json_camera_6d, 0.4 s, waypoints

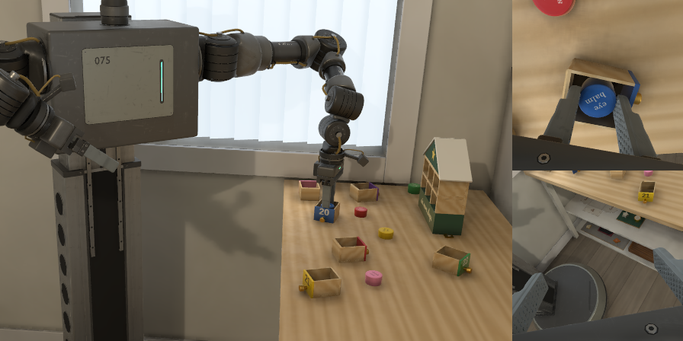R -295 -27 1171, 57 44 69, 64 28 -71, 110. L 199 90 1771, -4 95 32, -36 29 -89, 35. Base. Camera 693, 4 -95 -32
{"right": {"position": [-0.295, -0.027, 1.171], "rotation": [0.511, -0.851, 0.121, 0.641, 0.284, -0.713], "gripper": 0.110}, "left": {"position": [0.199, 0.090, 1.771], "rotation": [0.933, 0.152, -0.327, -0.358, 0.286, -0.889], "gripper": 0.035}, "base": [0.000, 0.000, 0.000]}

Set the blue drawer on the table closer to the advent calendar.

{"right": {"position": [-0.295, -0.028, 1.171], "rotation": [0.511, -0.851, 0.122, 0.642, 0.283, -0.713], "gripper": 0.110}, "left": {"position": [0.199, 0.081, 1.768], "rotation": [0.933, 0.152, -0.327, -0.358, 0.285, -0.889], "gripper": 0.054}, "base": [0.000, 0.000, 0.000]}
